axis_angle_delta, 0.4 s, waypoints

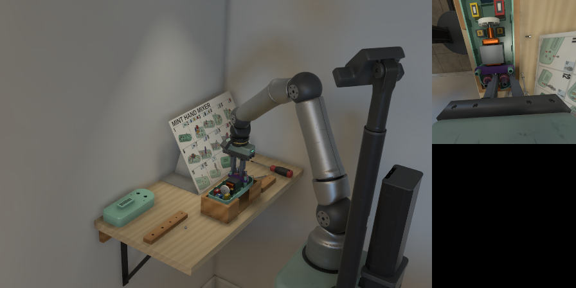R 489 -178 105, 0 0 -100, 100 0 0, 25. Base. Camera -376 1331 1080, 48 -75 -44, -83 -55 4

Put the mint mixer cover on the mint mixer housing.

position: 0.0 0.0 2.1; rotation: -0.57 -0.82 -0.11 0.1
base: 0.0 0.0 0.0
